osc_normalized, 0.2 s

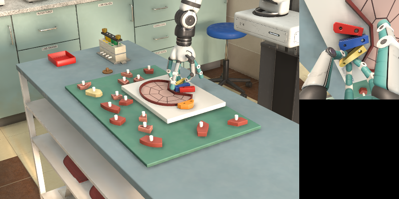R 484 -45 887, 11 0 -99, 33 -94 4, 24, tips 0 -21 146, 100 -33 139, 12 16 147, -12 16 146, -99 -32 139. Base. Camera 1436 1347 1586, -45 -79 -42, -86 52 -4

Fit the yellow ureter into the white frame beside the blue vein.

[0.000, 0.000, 0.000, 0.000, 0.000, 0.000, 0.64, 0.000, -0.012, -0.002, 0.000, 0.000, 0.000, 0.000, 0.000, 0.000, 0.000, 0.000, 0.000, 0.000, 0.000, 0.000, 0.000, 0.000, 0.000]
